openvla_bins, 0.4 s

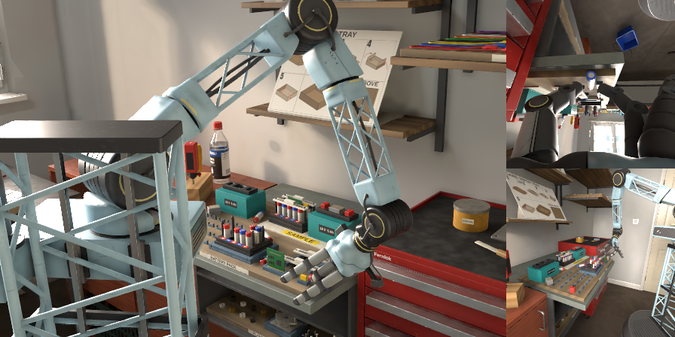R 186 268 1480, -37 56 74, -80 21 -57, 27, tips 0 -26 176, 30 124 158, 0 24 178, -30 123 158. Base. Camera 1633, -4 -95 -31

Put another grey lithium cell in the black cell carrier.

128 138 130 128 128 128 45 128 128 128 128 128 128 128 128 128 128 128 128 128 128 128
